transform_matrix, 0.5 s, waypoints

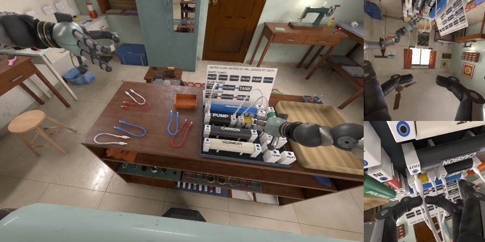R 567 -327 965, 72 17 -68, 1 97 25, 2, tips 0 -12 129, 23 77 145, 0 8 131, -23 77 145. L 534 236 1314, 22 -96 -18, 97 23 -1, 42, tips 0 31 129, 23 -102 129, 0 -29 131, -23 -102 129. Base. Head 6 50. Camera 130 8 1474, 63 6 -77, 10 -100 0
right matrix: -0.696 0.009 0.718 0.567 0.188 0.967 0.170 -0.327 -0.693 0.253 -0.675 0.965; gripper: 0.002; thumb: 0.000 -0.012 0.129; index: 0.023 0.077 0.145; middle: 0.000 0.008 0.131; ring: -0.023 0.077 0.145
left matrix: -0.049 0.974 0.223 0.534 0.170 0.229 -0.959 0.236 -0.984 -0.008 -0.177 1.314; gripper: 0.042; thumb: 0.000 0.031 0.129; index: 0.023 -0.102 0.129; middle: 0.000 -0.029 0.131; ring: -0.023 -0.102 0.129
base: 0.000 0.000 0.000
head: 0.097 0.881

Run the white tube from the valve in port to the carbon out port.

right matrix: -0.706 0.040 0.707 0.569 0.228 0.958 0.174 -0.325 -0.671 0.284 -0.685 0.957; gripper: 0.000; thumb: 0.000 -0.001 0.122; index: 0.023 0.078 0.145; middle: 0.000 -0.009 0.120; ring: -0.023 0.078 0.145
left matrix: -0.049 0.973 0.224 0.534 0.169 0.229 -0.959 0.237 -0.984 -0.009 -0.176 1.314; gripper: 0.043; thumb: 0.000 0.031 0.130; index: 0.023 -0.103 0.129; middle: 0.000 -0.030 0.130; ring: -0.023 -0.101 0.130
